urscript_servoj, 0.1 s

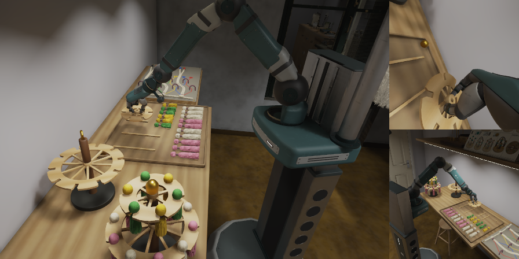R joints 31 39 105 -6 -34, 582 -322 120, -3 -38 -93, 100 -8 0, 11, tips 15 29 124, 15 64 125, 6 45 64. Torso joints 708. Base. Camera 568 741 658, -20 -83 -51, -98 20 6
servoj([0.5420, 0.6798, 1.8294, -0.1099, -0.5927])
rq_move(226)
set_thumb([0.015, 0.029, 0.124])
set_index([0.015, 0.064, 0.125])
set_middle([0.006, 0.045, 0.064])
set_torso([0.708])
set_base([0.000, 0.000, 0.0000])

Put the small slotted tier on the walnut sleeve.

servoj([0.4657, 0.5825, 1.9282, -0.1048, -0.5887])
rq_move(255)
set_thumb([0.016, 0.043, 0.120])
set_index([0.018, 0.050, 0.120])
set_middle([0.006, 0.045, 0.063])
set_base([0.000, 0.000, 0.0005])
